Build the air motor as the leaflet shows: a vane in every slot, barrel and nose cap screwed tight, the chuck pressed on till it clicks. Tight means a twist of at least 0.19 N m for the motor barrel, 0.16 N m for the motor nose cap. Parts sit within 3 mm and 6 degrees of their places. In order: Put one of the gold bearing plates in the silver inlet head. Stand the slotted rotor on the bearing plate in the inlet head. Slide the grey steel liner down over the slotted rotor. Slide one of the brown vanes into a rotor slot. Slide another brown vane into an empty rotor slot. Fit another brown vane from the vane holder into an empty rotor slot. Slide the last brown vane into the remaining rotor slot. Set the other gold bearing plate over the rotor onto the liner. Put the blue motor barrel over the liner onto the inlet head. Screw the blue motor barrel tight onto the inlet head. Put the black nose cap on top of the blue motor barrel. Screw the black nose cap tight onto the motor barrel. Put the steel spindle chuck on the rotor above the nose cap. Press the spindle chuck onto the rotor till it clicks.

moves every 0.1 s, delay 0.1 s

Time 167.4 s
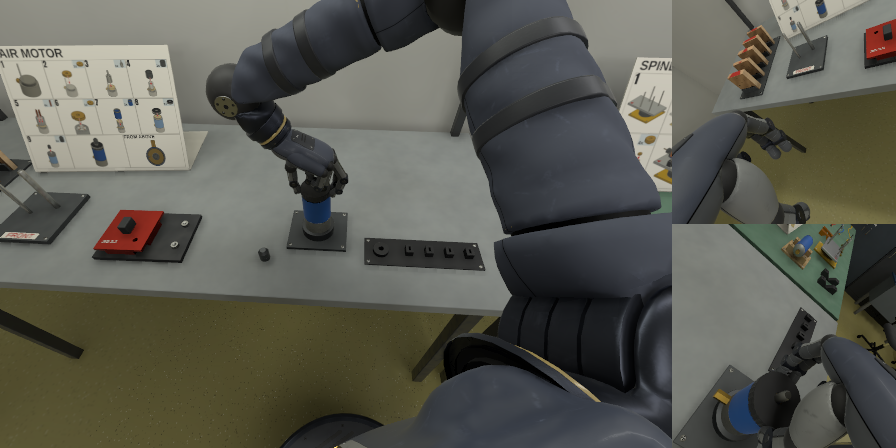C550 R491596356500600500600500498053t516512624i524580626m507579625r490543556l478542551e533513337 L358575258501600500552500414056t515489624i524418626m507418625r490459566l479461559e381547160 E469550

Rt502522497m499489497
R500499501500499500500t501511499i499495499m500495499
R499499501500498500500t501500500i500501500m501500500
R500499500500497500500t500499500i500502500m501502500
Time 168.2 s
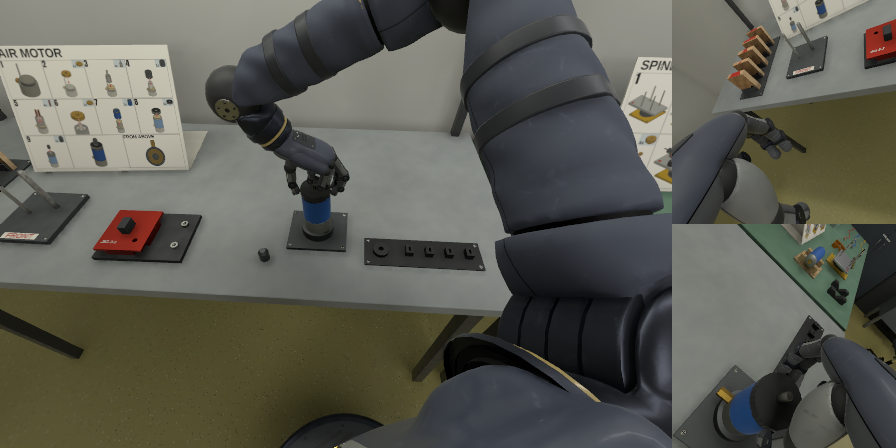C550 R490596356500600500598500519062t515507624i524585626m507584625r490543556l478541551e534512336 L358575258501600500552500414056t515489624i524418626m507418625r490459566l479461559e381546160 E469550

R501499500500450500500t500499500r500498506l501498506e528500503
R501499500500444500500m500501500r500499504l500500504e542512509
R501500501500442501500l500500502e551519510
R501501501500442501500r500500502l500500502e556520506
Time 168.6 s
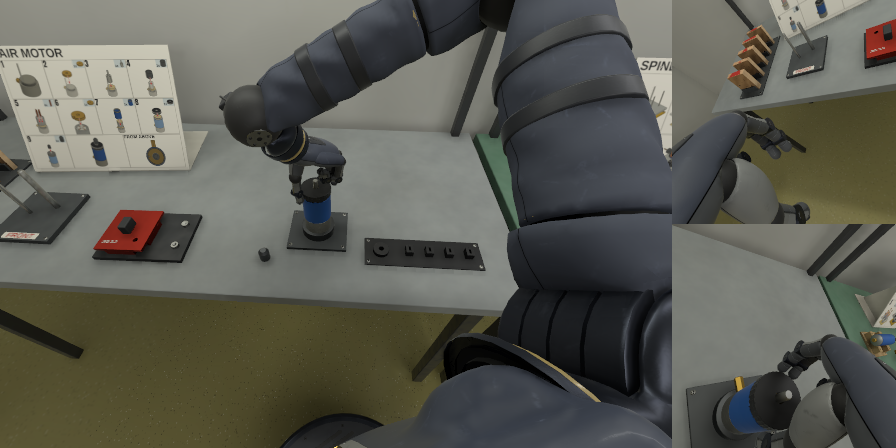C550 R491596356500600499554501584067t515506624i524587626m507588625r490541562l478540556e550515339 L358575258501600500552500414056t515489624i524418626m507418625r490459566l479461559e381546160 E469550

R501501501500442500500e560524501
R500500501500442500500r500500502
R500499501500442501500r500500502l500500502
R500500500500446501500r500500502e552517485
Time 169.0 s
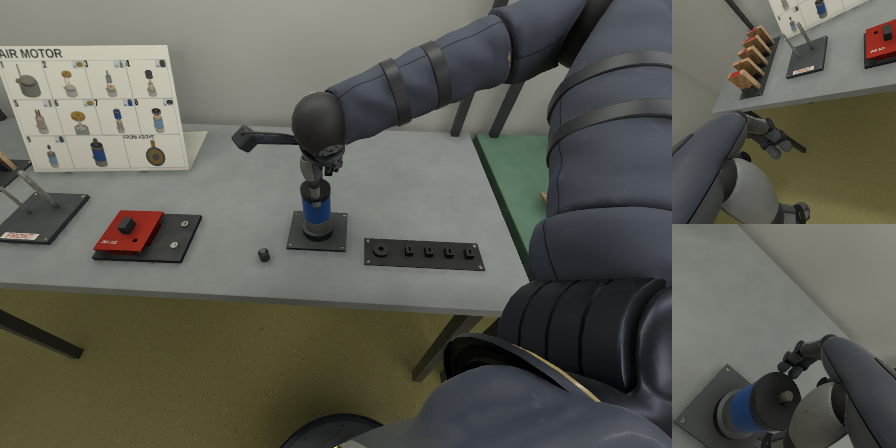C550 R490596356501600499471501596067t515506624i524587626m507588625r490541564l478540558e575525337 L358575258501600500552500414056t515489624i524418626m507418625r490459566l479461559e381546160 E469550

R500500501500452501500
R499500501500456501500r500500501l501499501
R499500501500460501500
R500500501499463501500
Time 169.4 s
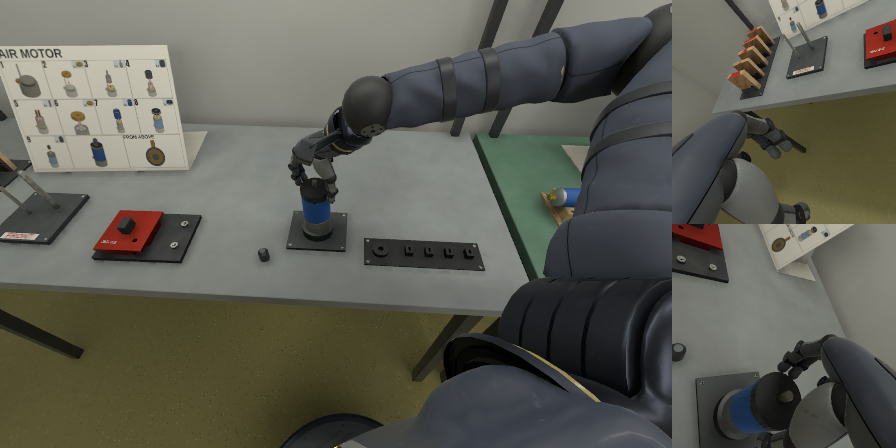C550 R490596356501600500418501557067t515506624i524587626m507588625r490541566l479539560e588530332 L358575258501600500552500414056t515489624i524418626m507418625r490459566l479461559e381546160 E469550

R500500502499465501500e508518500
R499500502499464501500e501524505
R500501501500463500500
R500501500500461500500
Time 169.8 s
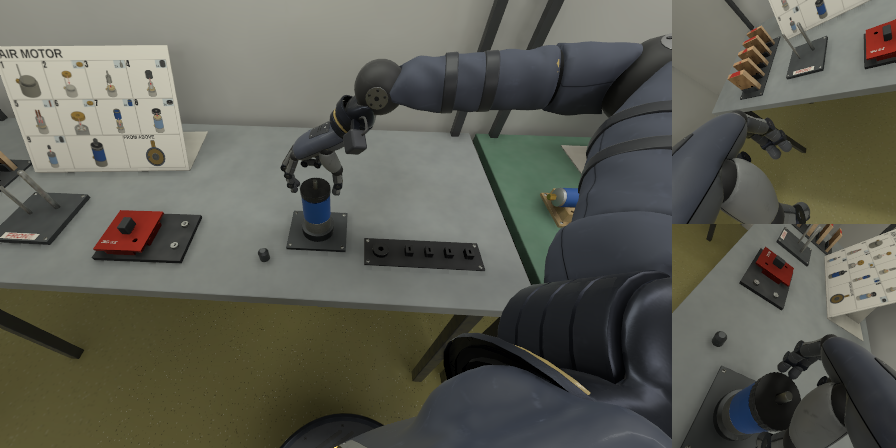C550 R490596357501600500400501507067t515506624i524587626m507588625r490540566l479539560e589537333 L358575258501600500552500414056t515489624i524418626m507418625r490459566l479461559e381546160 E469550

R499500499500458500500
R499500499500453500500
R499500500500449500500e463504518
R499501500499445500500
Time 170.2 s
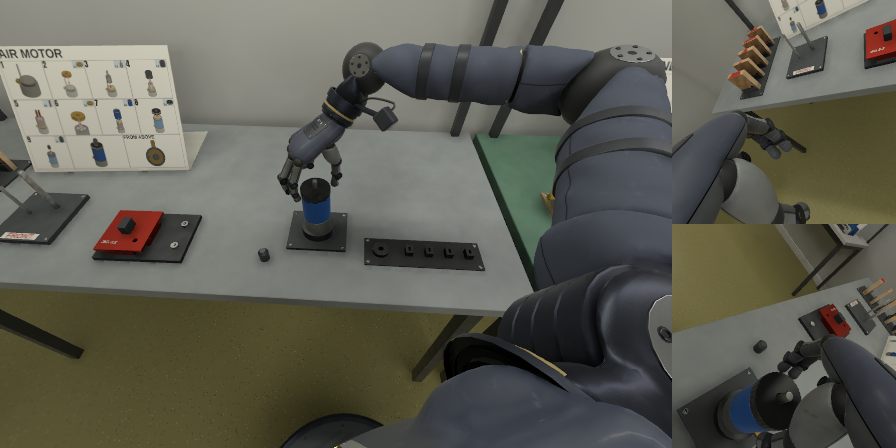C550 R490596356501600501418501443067t515506624i524587626m507588625r490540566l479539560e578541340 L358575258501600500552500414056t515489624i524418626m507418625r490459566l479461559e381546160 E469550

R499500499500442500500
R500500498500441500500e448501514
R500500499500445499500
R500500500501454499500
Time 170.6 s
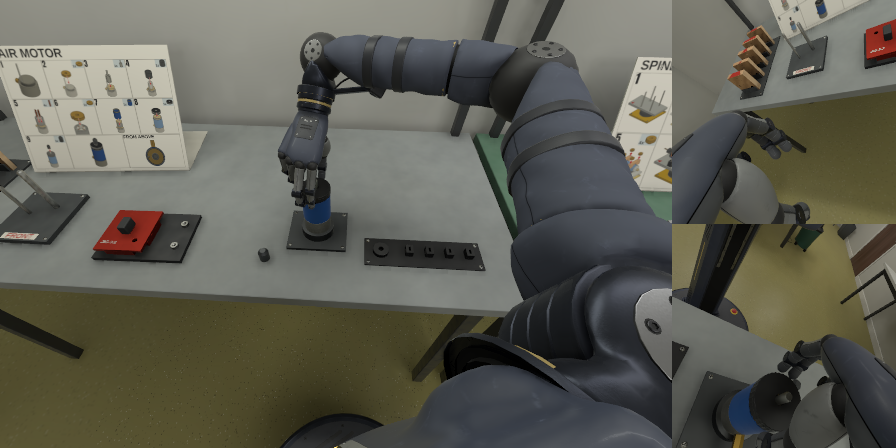C550 R490596356499600500488500401067t515506624i524587626m507588625r490540566l479539560e558542345 L358575258501600500552500414056t515489624i524418626m507418625r490459566l479461559e381546160 E469550

R501500500501467499500e472496503
R501500500500483499500
hold
hold
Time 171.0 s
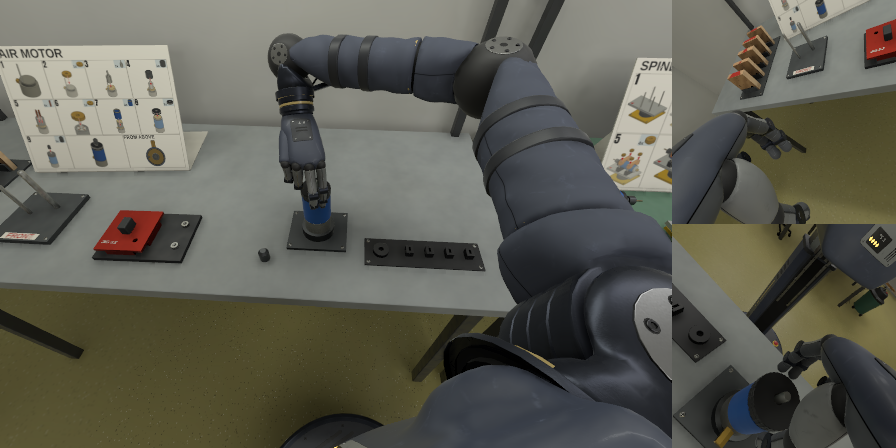C550 R490596356500600500519500402067t515506624i524587626m507588625r490540566l479539560e550541346 L358575258501600500552500414056t515489624i524418626m507418625r490459566l479461559e381546160 E469550

hold
Rt500507500i500494500m500493500
Rt500502500i500500499m500499500
Rt500508500i500497500m500496499r500500499l500500499
Rt499500500i500496500m500495500r500500501l500500499
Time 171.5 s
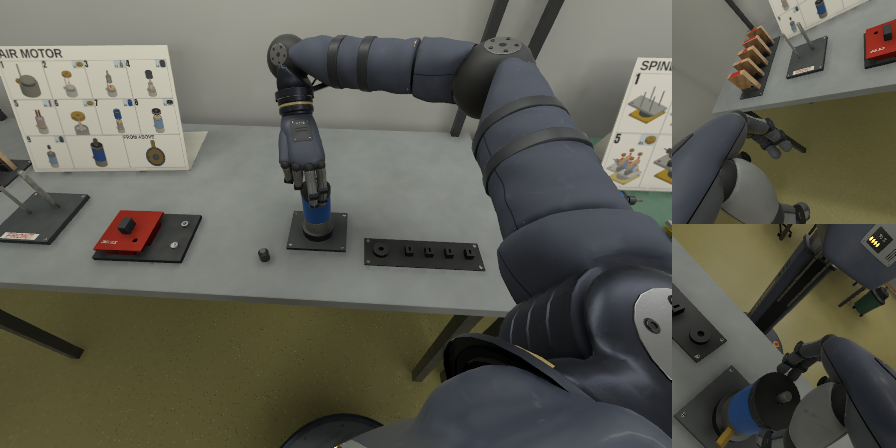C550 R490596356500600500519500402061t515509624i524585625m507584625r490540566l479539560e550541346 L358575258501600500552500414056t515489624i524418626m507418625r490459566l479461559e381546160 E469550

Ri500494500m500495500l500501500
Rt500499500i500495500m500495500r500500501l500500501
Rt500505500i500499500m500499500
Rt501514499i499496500m500496499r500500497l500500498
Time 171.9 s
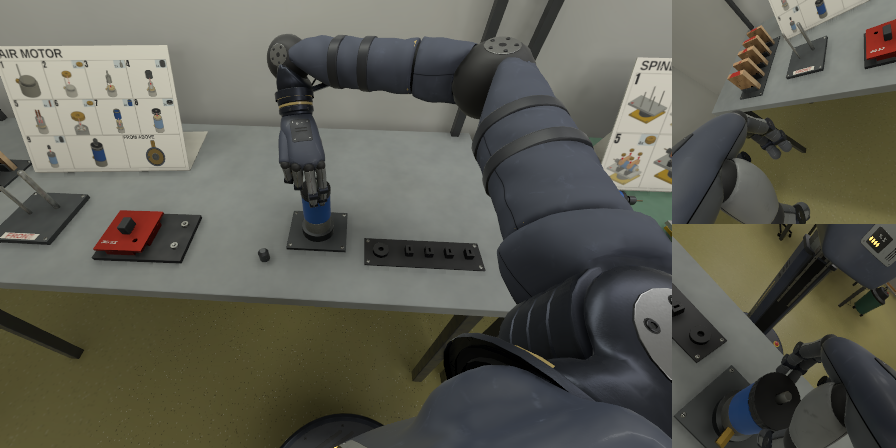C550 R490596356500600500519500402057t515509624i524581625m507580625r490540567l479539560e550541346 L358575258501600500552500414056t515489624i524418626m507418625r490459566l479461559e381546160 E469550

Rt501522497i499492499m499492498
Rt501523497i499490499m499490498r500500497l501500497
R500500500501505500500t502523497i499487499m500488498r500500497l501501497
R500500500501519500500r500500497
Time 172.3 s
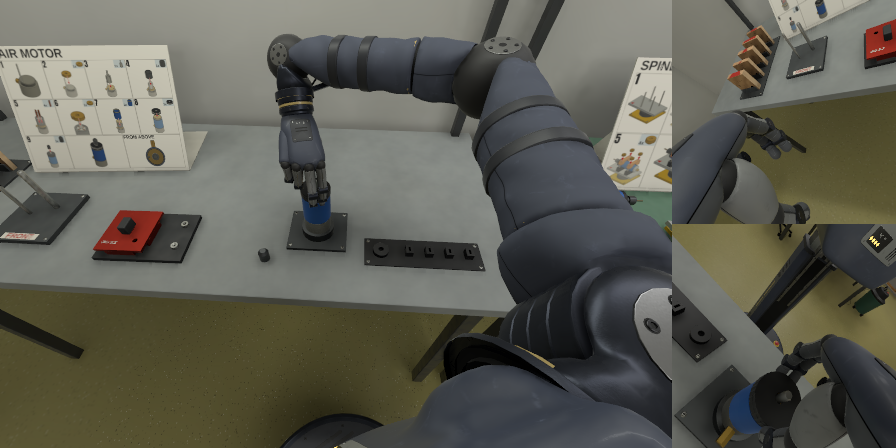C550 R490596356500600500518500402053t515512624i524581625m506580625r490540563l479539557e551541346 L358575258501600500552500414056t515489624i524418626m507418625r490459566l479461559e381546159 E469550

R501500500500534500500r500500497l500500498
R501500501500547500500i499488498r500500497l500500498e539499494
R501500502500556501500
R501500501501559501500r500501497l500501498
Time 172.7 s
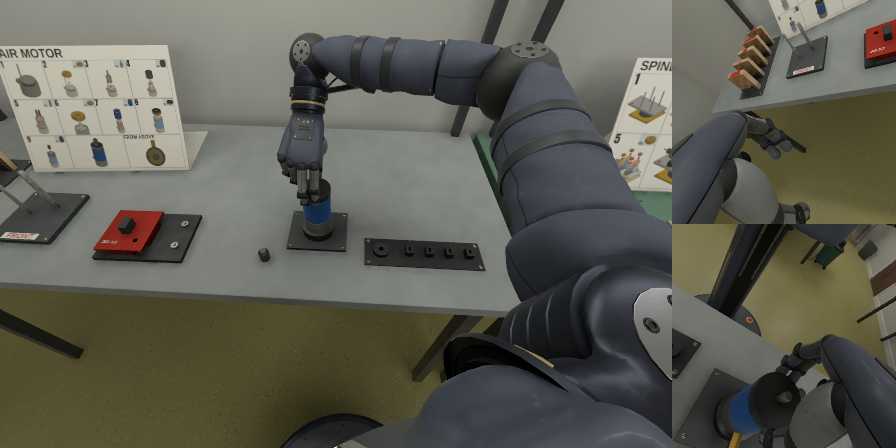C550 R490596356501600500464501407053t515512624i524580626m507579625r491540560l479540554e566542344 L358575258501600500552500414056t515489624i524418626m507418625r490459566l479461559e381546160 E469550

R501500501501559500500e551496482
R501500501500557500500
R501500501500553501500r499501498l500501498e536489481
R501500500501546501500
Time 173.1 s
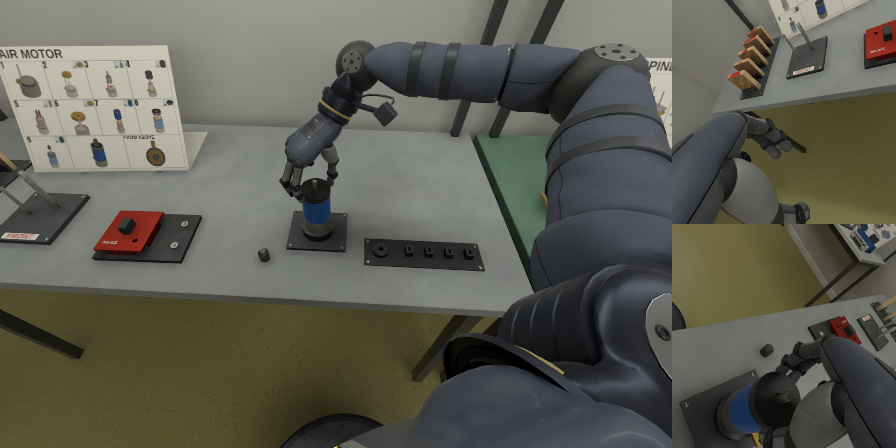C550 R490597357501600500406501466053t515512624i524580625m507579625r491541558l479541553e584539336 L358576258501600500552500414056t515489624i524418626m507418625r490459566l479461559e381547160 E469550

R501500500501540501500
R501500500500537500500e511488491
R501500500500536500500e505492495
R501500499500536500500e502504499
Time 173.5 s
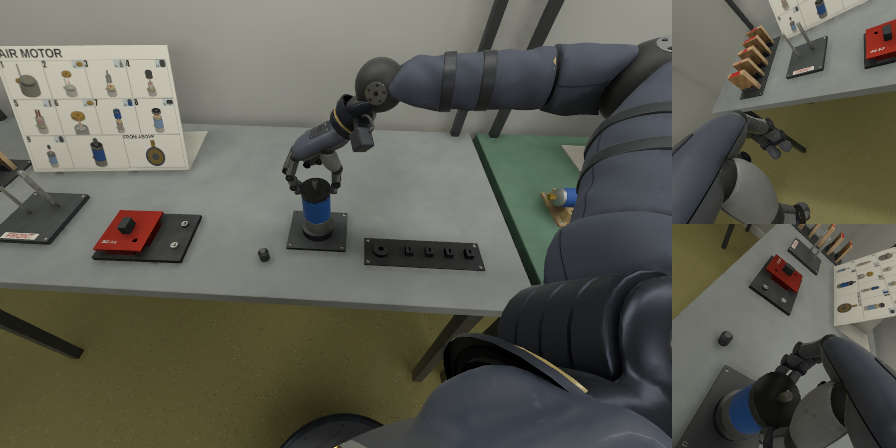C550 R490596357501600500403501525053t515512624i524580625m507579625r490542556l478542551e590535332 L358575258501600500552500414056t515489624i524418626m507418625r490459566l479461559e381546160 E469550

R501500500500536500500
R501500500500539500500
R501500499500543499500t503524496m499489497r500501500
R500500499500546499500
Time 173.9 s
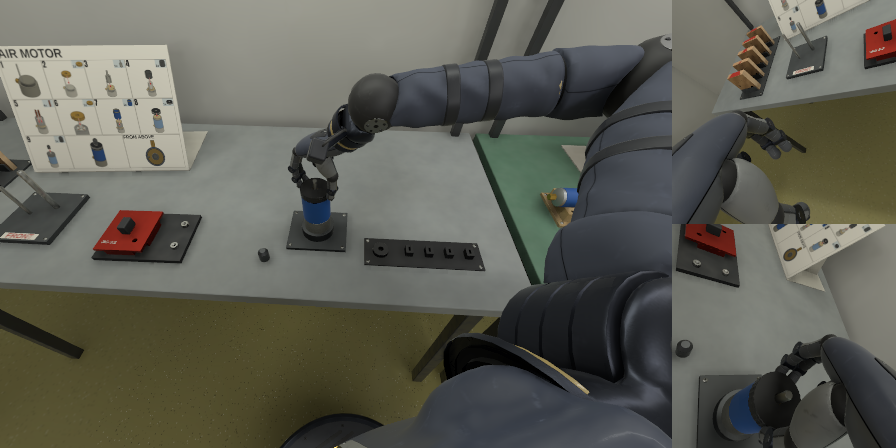C550 R490597357500600500431500573053t515512624i525580625m507579626r490542556l478542551e586535334 L358575258501600500552500414056t515489624i524418626m507418625r490459566l479461559e381546160 E469550

R500500499500551499500
R500500499500557500500
R500500499500560500500e440487516
R500500499500560499500
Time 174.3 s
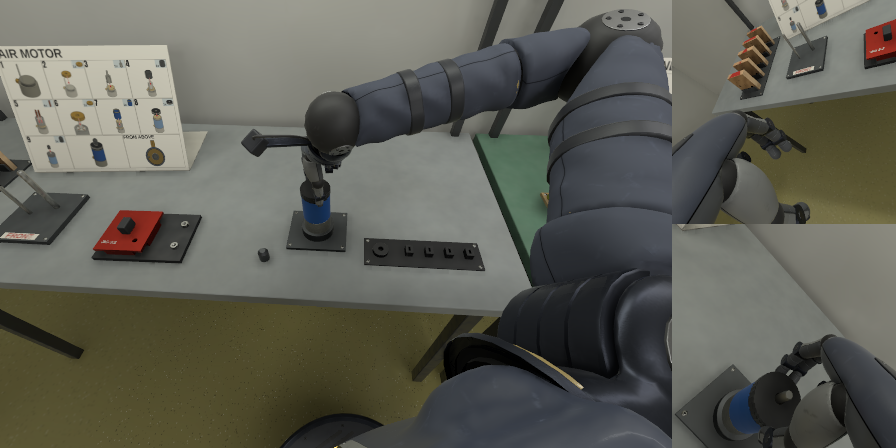C550 R491597356499600499502501600053t515512624i524580625m506579625r490543556l478542551e566531342 L358575258501600500552500414056t515489624i524418626m507418625r490459566l479461559e381546160 E469550

R500500499499559498500e444489507
R499500499499559499500e448481500
R500500499499560499500e452475494
R500499499499558499500t506524497i498489499e460481493
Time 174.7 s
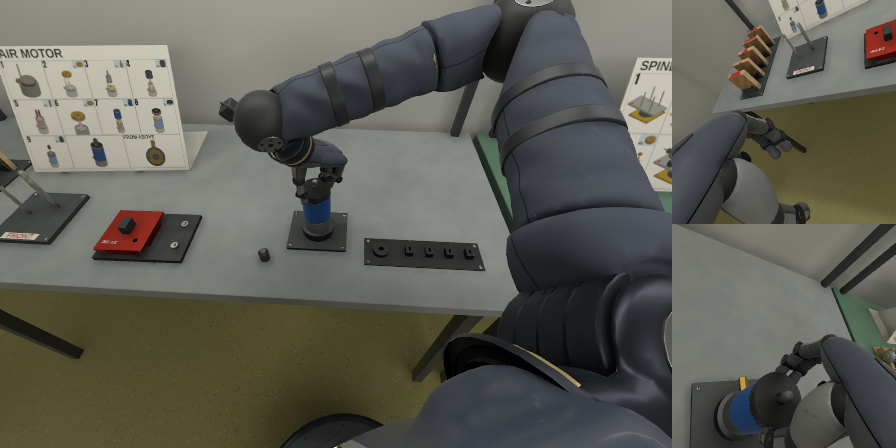C550 R491597356499600500578501563052t512512624i525580625m506579625r490543556l478542551e545524342 L358575258501600500552500414056t515489624i524418626m507418625r490459566l479461559e381546160 E469550

R500499499499546499500e474492496
R500500498499533500500t511523497m500488497e479485492
R500500500500525501500t515522497i497487498e475469483
R499499502500515501500
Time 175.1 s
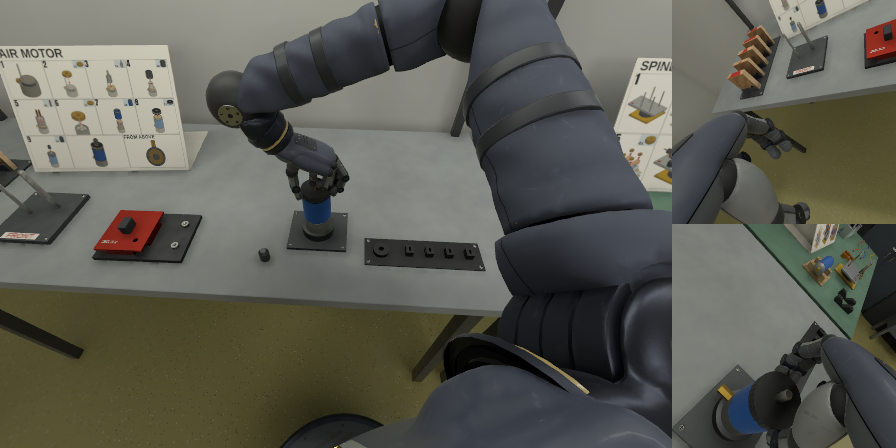C550 R490597355500600499600500507050t507514624i525579625m506577625r490543556l478542551e534515338 L358575258501600500552500414056t515489624i524418626m507418625r490459566l479461559e381547160 E469550

R499499504500506500500t517523496i497488498m499492498e493491494
Rt518522496m499491498
Rt519523496
Rt513515499i498492499m500494499
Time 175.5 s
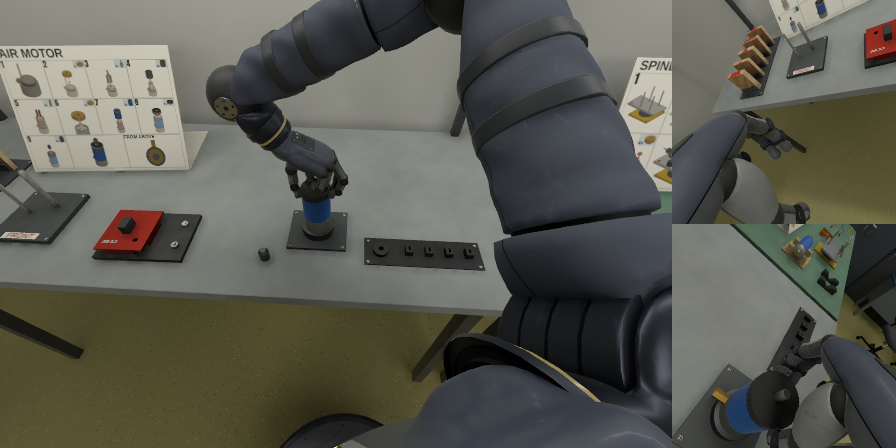C550 R490597355500600500600500499050t507513624i524580625m506577625r490543556l478542551e532513337 L358575258501600500552500414056t515489624i524418626m507418625r490459566l479461559e381547160 E469550

R500498504t503504500i500498500m500499500
Rt500499500i500501500m500501500
R500498503t500498500i500502500m500502500
R500496502t501497500i500503500m500503500
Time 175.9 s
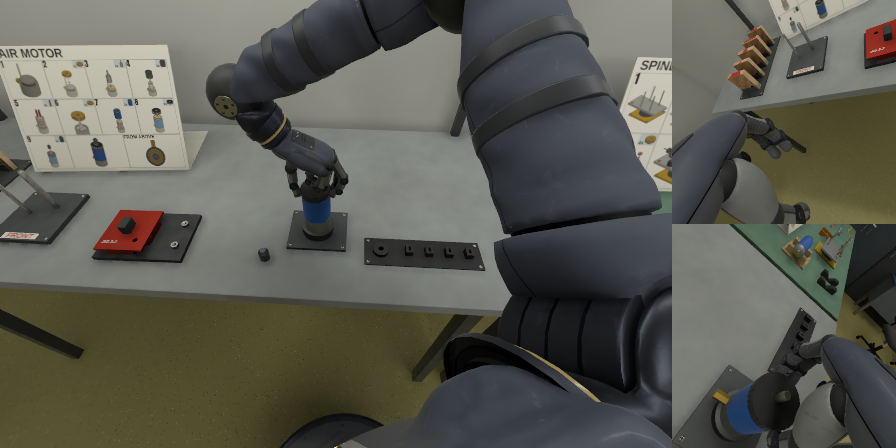C550 R491596356500600500600500498054t506511623i524581625m506580625r490543556l478542551e532513336 L358575258501600500552500414056t515489624i524418626m507418625r490459566l479461559e381546160 E469550

R499491501t502495500i500505500m500505500r500500501l500500501
R499484499500497500500t506494501i500506500m500508500r500500503l500499504
R496475496500488500500t507496501i500504500m500506500r500499503l500499503
R491472494500479501500t506499501i499502500r500498507l501498505
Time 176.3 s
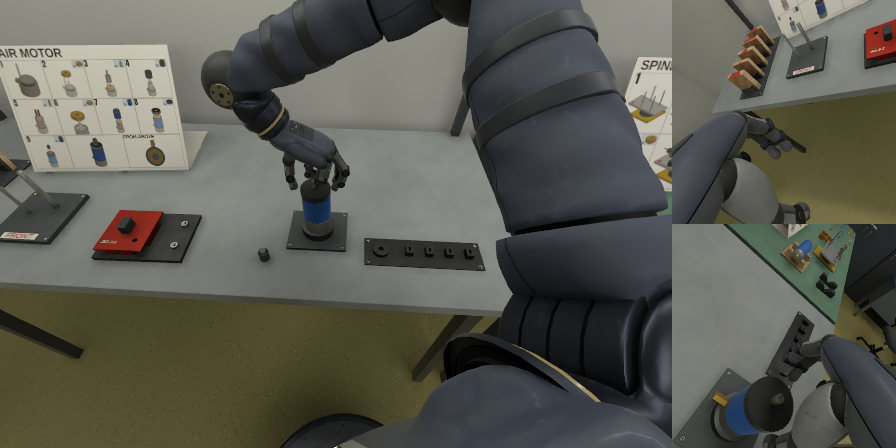C550 R490589355500600500600500505067t511505624i524587625m506587625r490542559l478541554e533509335 L358575258501600500552500414056t515489624i524418626m507418625r490459566l479461559e381546160 E469550

R487478492500469500500l500500503
R485487490500462500500t502501500r500500504l500500503e503485491
R484493489500459500500r500500502l500500502
R483495489500458500500r500500502
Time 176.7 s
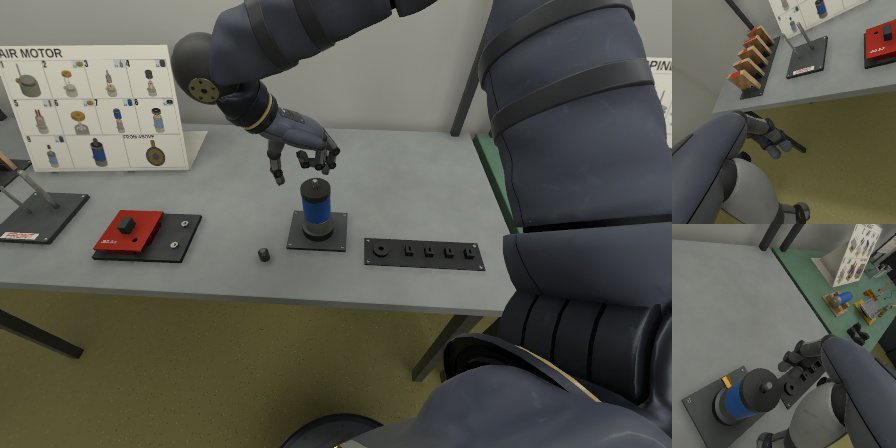C550 R483583351499600500584501555067t515506625i523588625m506588625r490541564l478540558e535503331 L358575258501600500552500414056t515489624i524418626m507418625r490459566l479461559e381546160 E469550

R484497490500459500500
R484498490500459500500l501500501e514495498
R484499489500459501500e516497499
R484501489500459501500e518501502
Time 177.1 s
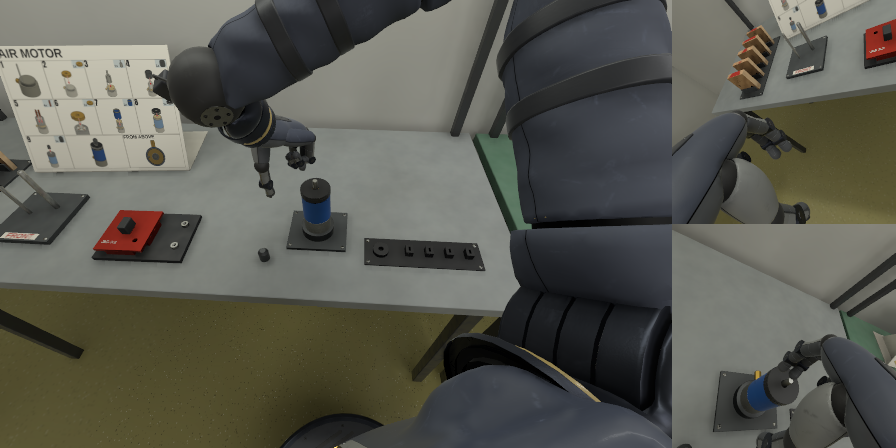C550 R476582347500600500536500593067t515506624i523588625m506588625r490541566l479540559e541501330 L358575258501600500552500414056t515489624i524418626m507418625r490459566l479461559e381546160 E469550

R484503489500459501500l500499501e519505504
R484506490500459500500e520508506
R484510490500460500500e519512508
R484516490499460501500e517517510
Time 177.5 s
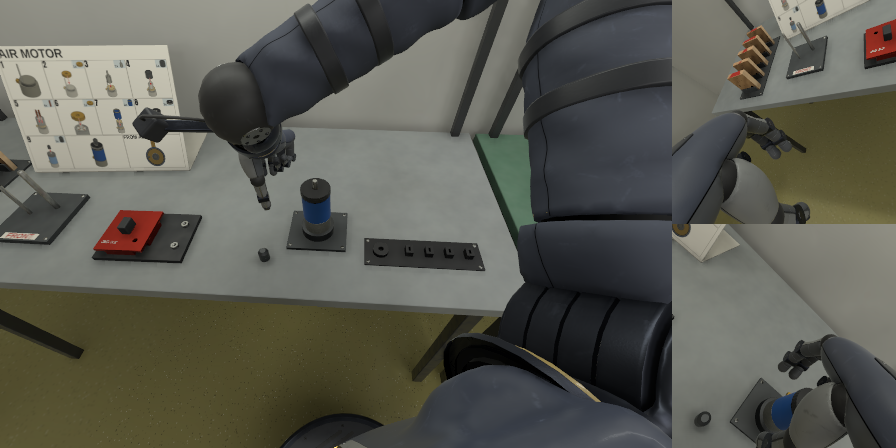C550 R469584342501600500476500597067t515506624i523588625m506588625r490541566l478539560e548504333 L358575258501600500552500414056t515489624i524418626m507418625r490459566l479461559e381546160 E469550

R484526490499459501500e514522513
R486536491500462501500e506527514
R490544493500472501500e501533516
R494543496499483500500e500540518
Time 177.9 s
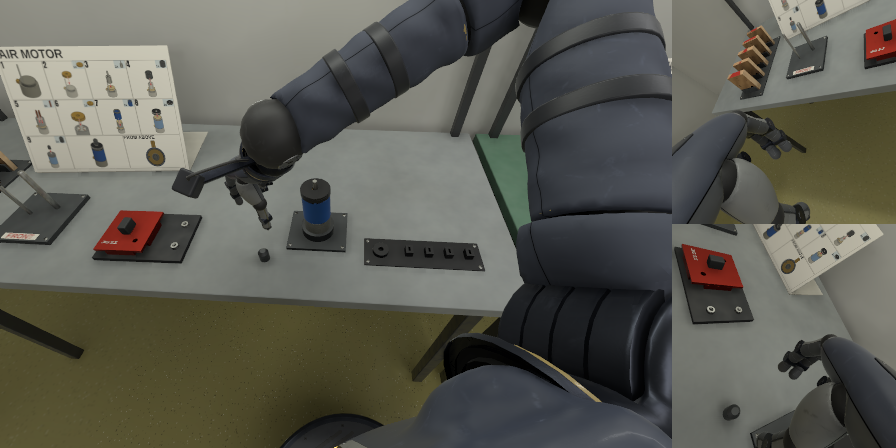C550 R463598338500600500429500571067t515506624i523588625m506588625r490541566l478539560e551515339 L358575258501600500552500414056t515489624i524418626m507418625r490459566l479461559e381546160 E469550

R497533499499493500500
R499520500
R500509499500500501500
hold
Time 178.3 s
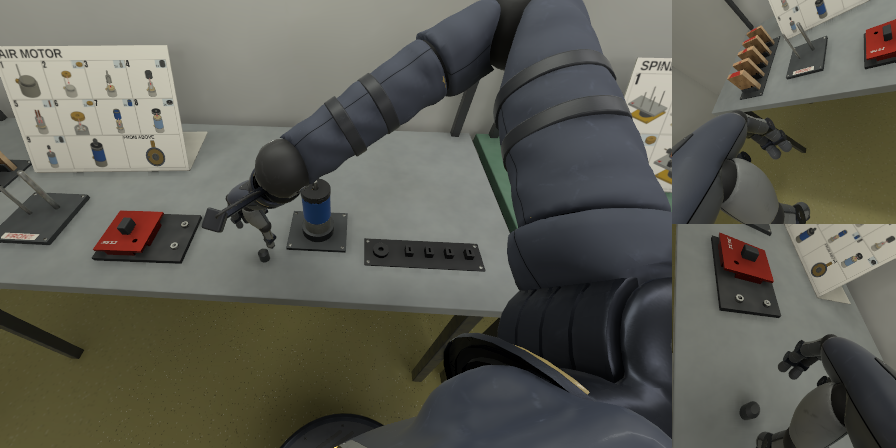C550 R462608338500600499425501566067t515506624i523588625m506588625r490541566l478539560e551524342 L358576258501600500552500414056t515489624i524418626m507418625r490459566l479461559e381546159 E469550

hold
hold
R501505501t500506500i500494500m500494500
R501511500t500512500i500488500m500488500
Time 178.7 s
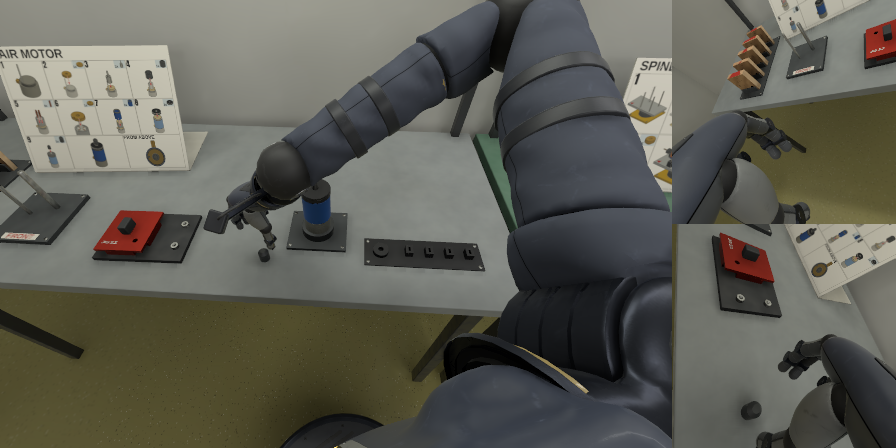C550 R462609338500600500425500566065t515507624i523587625m506587625r490541566l478539560e551525343 L358576258501600500552500414056t515489624i524418626m507418625r490459566l479461559e381546160 E469550

R500521500i500488500m500488500
R500529501t500511500i500490500m500490500
R500532501t500503500i500498500m500498500e491520505
R501530500i500497500m500497500e495524505
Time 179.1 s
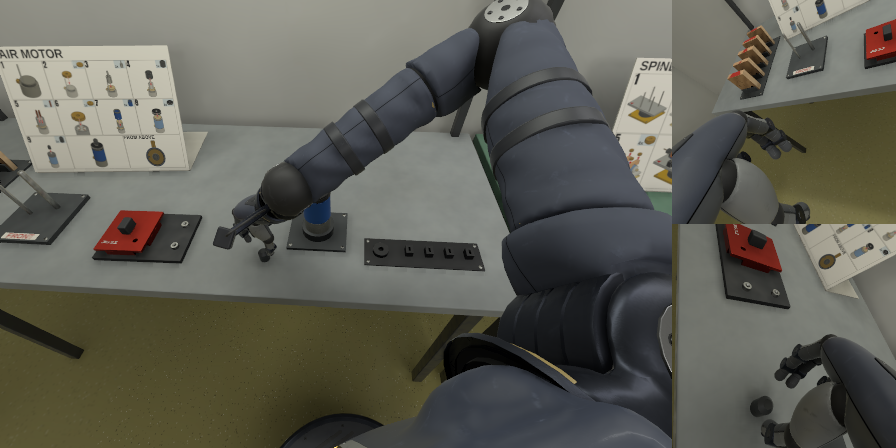C550 R462620338500600499425501566039t515520625i523574625m506574625r490541566l478539560e548532345 L358575258501600500552500414056t515489624i524418626m507418625r490459566l479461559e381546160 E469550

R501522499t500501500i500498500e499525504
R501514500t501510498i500493499m500494498r500500498l501501498e503520503
R500507501t500503500i500498500m500498500r500499500l501500500
R500502500i500501500m501500500r500500501
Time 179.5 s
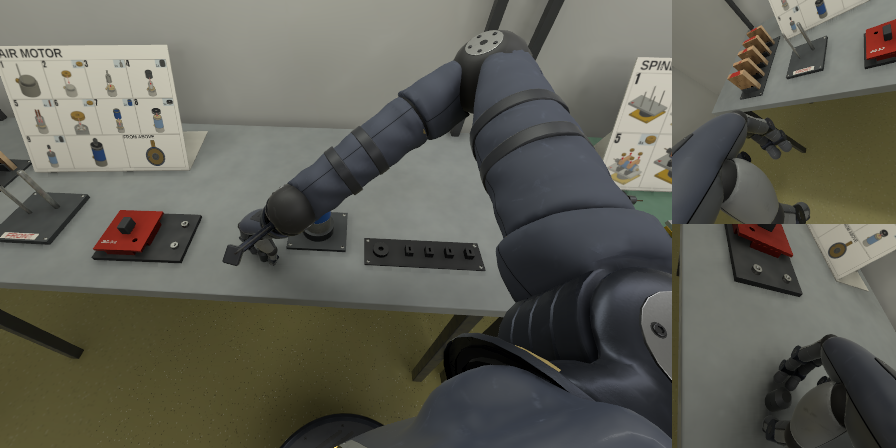C550 R462627338500600499425500566029t515525624i523569625m506570624r490540565l479539559e548540346 L358575258501600500552500414056t515489624i524418626m507418625r490459566l479461559e381546160 E469550

Rm500502501r500500501l500500501
Rt500498500
Rt500504500i500496500m500496500
Rt500513500i500488500m500488500
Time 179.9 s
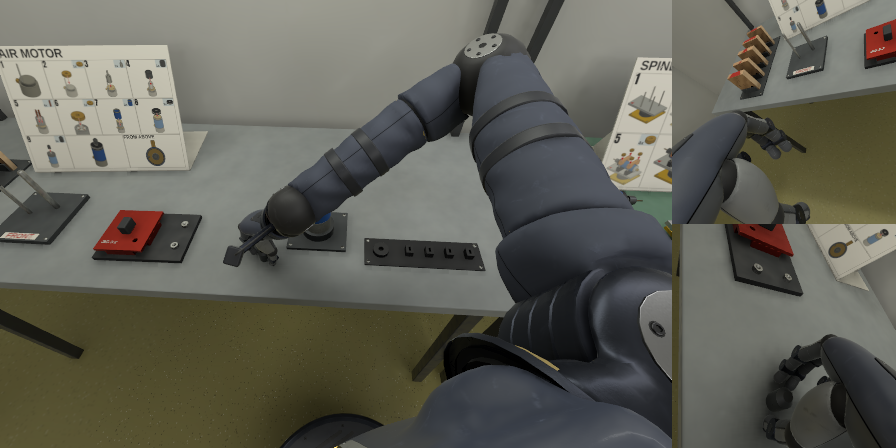C550 R462627338500600499425500566034t515523624i524571625m506571625r490540566l479539560e548540346 L358575258501600500552500414056t515489624i524418626m507418625r490459566l479461559e381546160 E469550

R500499500t500512500i500488500m500488500
Rt500504500i500496500m500498500
Rt501504498i500499499m500499499r500500499l500500499
Rt501511496i499497498m500497497r500500497l500500497
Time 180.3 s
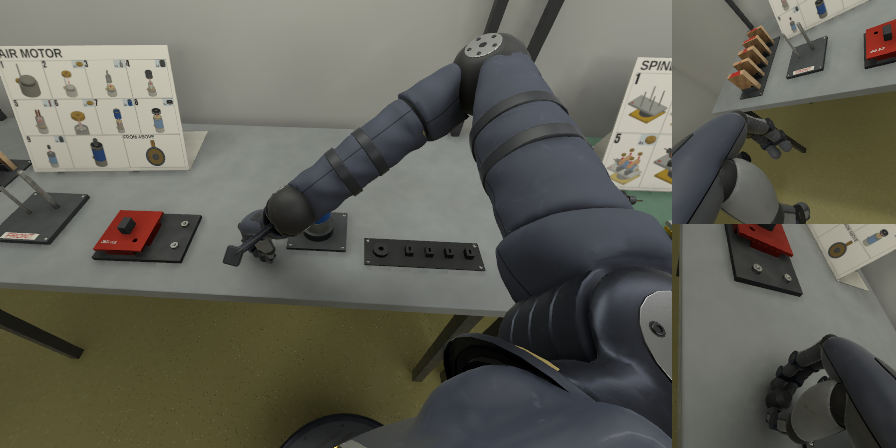C550 R462627338500600499425500566017t515531625i524563626m506563625r490540566l479539559e548540346 L358575258501600500552500414056t515489624i524418626m507418625r490459566l479461559e381546160 E469550

Rt502516495i499493498m500493497
Rt501514495i499493497r500500497l501501497
R500499500i499491498m500493498r500500497l501501498
R500493500t501513496l501501498
